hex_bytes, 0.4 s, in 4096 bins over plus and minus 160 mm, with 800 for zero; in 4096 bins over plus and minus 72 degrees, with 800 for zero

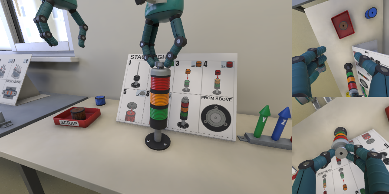R 38 12 312, 0 100 0, -75 0 67, 21, tips 0 -19 145, 12 19 146, -12 19 146. L -238 -42 400, 0 100 1, 58 0 82, 63, tips 0 41 145, 12 -40 146, -12 -39 146. Base. Head 17 19. Camera 256, 0 32 95, 100 0 0

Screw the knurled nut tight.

8148147F87FA805DAAF3C8008008008008008008008008008008008008008008007F8800800800800800800800800800800800800800800
